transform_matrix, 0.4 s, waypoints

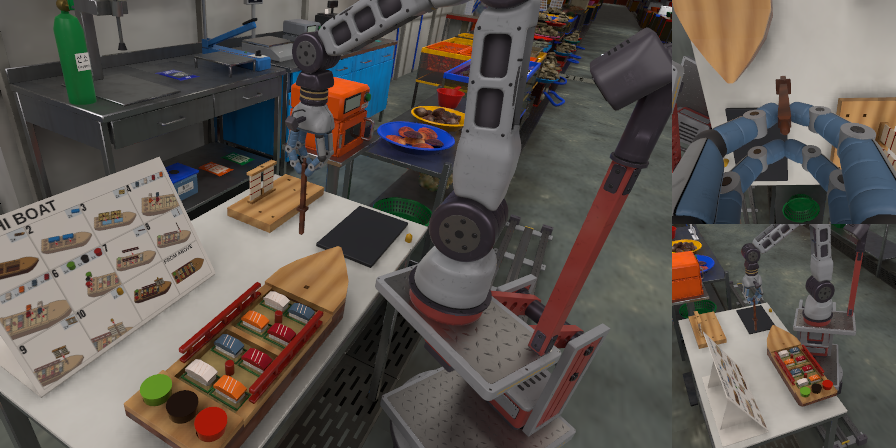R 456 -334 1089, 0 0 -100, 51 -86 0, 4, tips 18 -9 146, 18 11 147, -18 5 145, -18 -5 145. Base. Camera 915 474 1507, -48 -71 -52, -85 51 10
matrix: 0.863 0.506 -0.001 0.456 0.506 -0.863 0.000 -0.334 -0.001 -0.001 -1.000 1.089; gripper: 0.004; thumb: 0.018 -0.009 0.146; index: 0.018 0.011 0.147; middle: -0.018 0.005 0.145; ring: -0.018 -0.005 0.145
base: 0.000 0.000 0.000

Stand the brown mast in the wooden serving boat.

matrix: 0.862 0.506 -0.006 0.516 0.506 -0.862 0.002 -0.188 -0.004 -0.005 -1.000 1.090; gripper: 0.000; thumb: 0.018 0.007 0.138; index: 0.018 -0.014 0.134; middle: -0.018 -0.015 0.134; ring: -0.018 0.016 0.134
